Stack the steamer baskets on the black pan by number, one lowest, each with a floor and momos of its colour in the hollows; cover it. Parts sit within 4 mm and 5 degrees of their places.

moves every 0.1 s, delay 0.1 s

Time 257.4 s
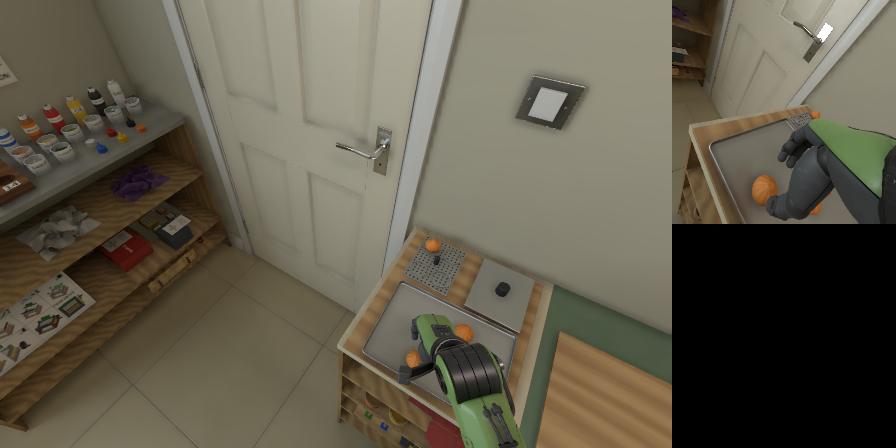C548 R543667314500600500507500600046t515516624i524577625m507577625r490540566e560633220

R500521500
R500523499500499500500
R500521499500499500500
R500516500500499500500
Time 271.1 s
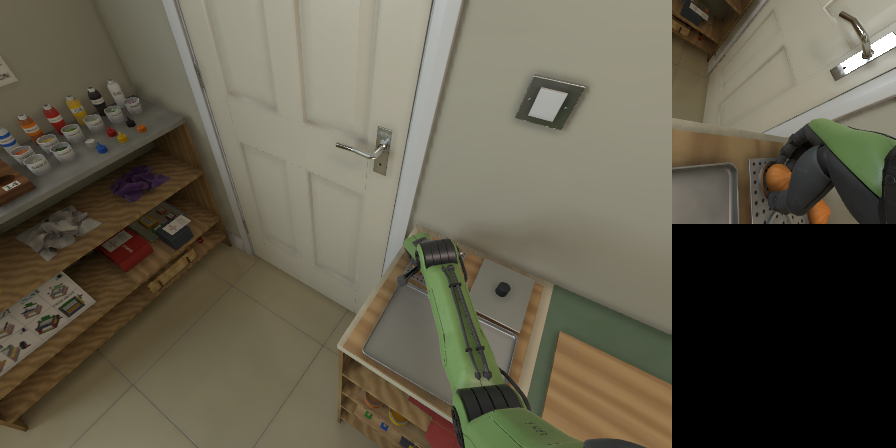C548 R555677375533594509474500596037t515520625i524572626m506572626r490541560e553630275

Rt500497500
Rt500498500i500503500r500499502
Rr500499504
Rr500499504
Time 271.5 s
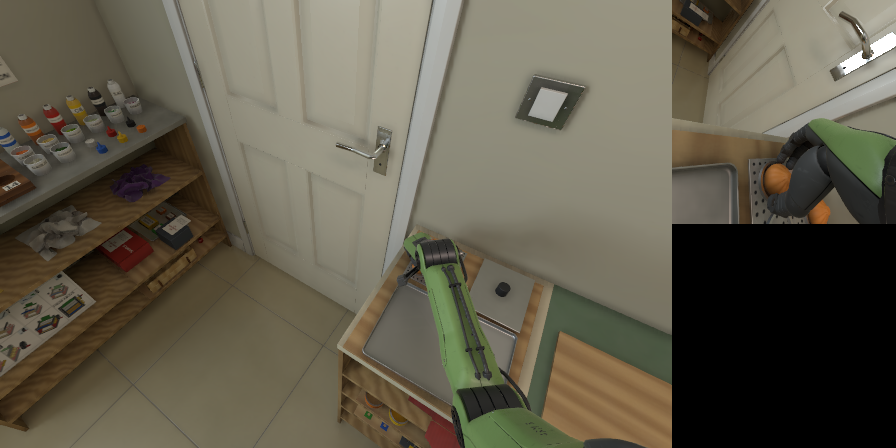C548 R555677375533594509474500596042t515518625i524575626m506575626r490540563e553630275

Rr500500503
Rt500501500i500499500
Rr500500501
hold
R500499500t500497500i500503500m500502500r500500501
R500493500500502501500
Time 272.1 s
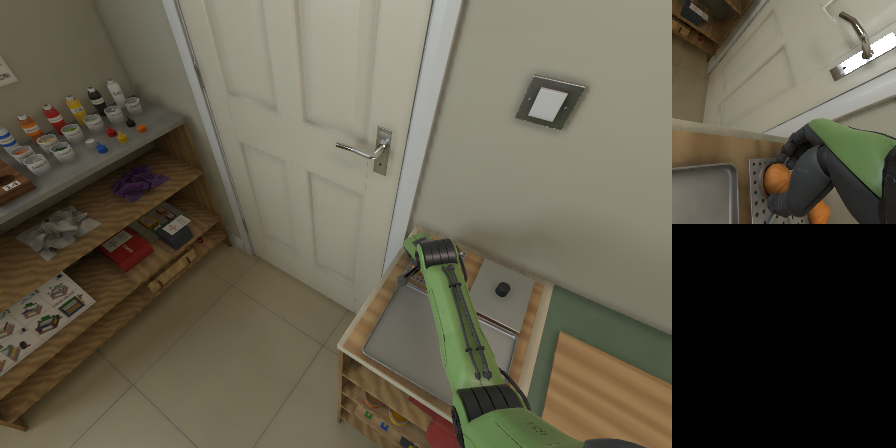C548 R555677375533594509474500596042t515518625i524575626m506576626r490540566e553630275

R500487500500504502500m500502500
R500482500500505503500
R500480499500506504500
R502481495500507504500
